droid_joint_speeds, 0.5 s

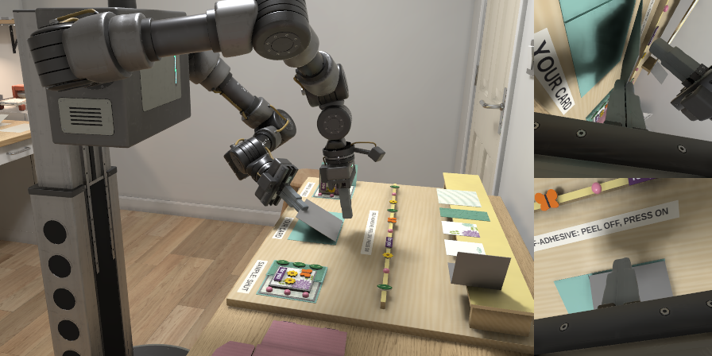R joints 102 -6 -128 83 -53 6 4, 563 -11 70, 18 -1 -98, -6 -100 0, 0. L joints 46 26 -106 123 51 -55 -47, 458 -4 70, 73 -55 -41, 47 -3 88, 0. Torso joints 731. Base. Camera 603 -1050 474, -20 93 -30, 98 21 0

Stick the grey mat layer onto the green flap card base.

[-0.11, -0.02, -0.03, 0.04, 0.02, -0.13, 0.05, 1.00, -0.06, -0.02, -0.07, -0.11, 0.05, 0.12, 0.01, 1.00, -0.001, 0.000, 0.000, 0.000]
